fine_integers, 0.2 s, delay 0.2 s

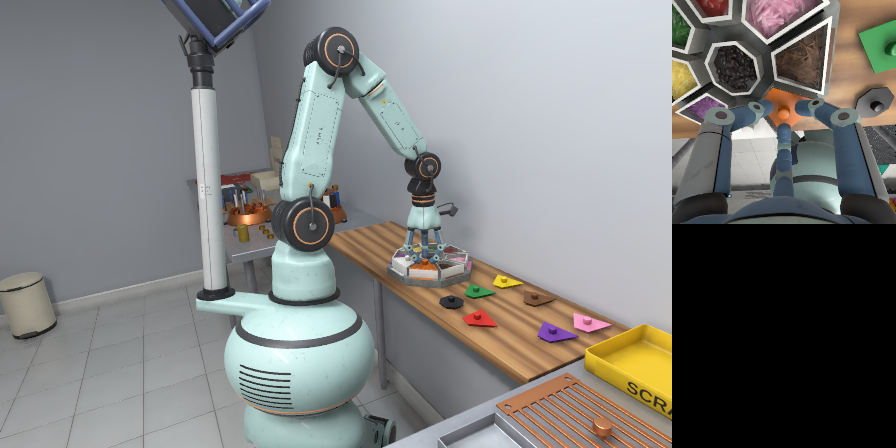R 216 -230 69, 1 0 -100, -99 -16 -1, 28, tips 0 -23 147, 19 12 146, -18 11 146. Camera -854 -420 512, 88 36 -29, 36 -93 -9
21577,-23000,6897,-23900,20335,-111,2836,0,-2330,14660,1913,1195,14620,-1772,1066,14606

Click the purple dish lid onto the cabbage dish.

21007,-23862,8897,-23905,20333,-101,2985,0,-2274,14660,2018,1132,14678,-1950,1138,14645
